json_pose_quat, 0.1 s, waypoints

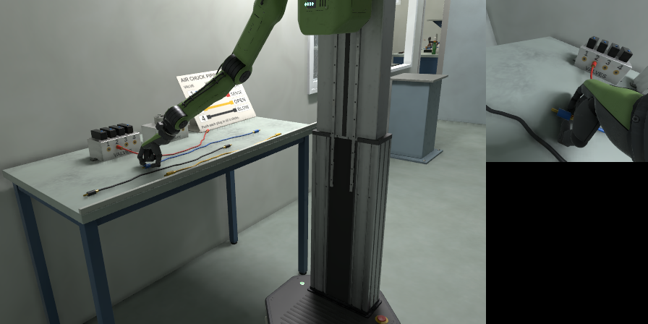R 395 -549 859, 29 8 -95, 15 -99 -3, 14, tips 17 26 107, 17 68 108, 6 43 72, -10 40 64. Base. Camera 1181 664 1343, -69 -65 -32, -67 74 -4
{"arm": {"position": [0.395, -0.549, 0.859], "rotation": [0.028, -0.986, -0.070, -0.151], "gripper": 0.014, "thumb": [0.017, 0.026, 0.107], "index": [0.017, 0.068, 0.108], "middle": [0.006, 0.043, 0.072], "ring": [-0.010, 0.040, 0.064]}, "base": [0.000, 0.000, 0.000]}

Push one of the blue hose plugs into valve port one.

{"arm": {"position": [0.396, -0.549, 0.858], "rotation": [0.023, -0.986, -0.070, -0.153], "thumb": [0.018, 0.026, 0.107], "middle": [0.006, 0.044, 0.073], "ring": [-0.010, 0.040, 0.065]}}
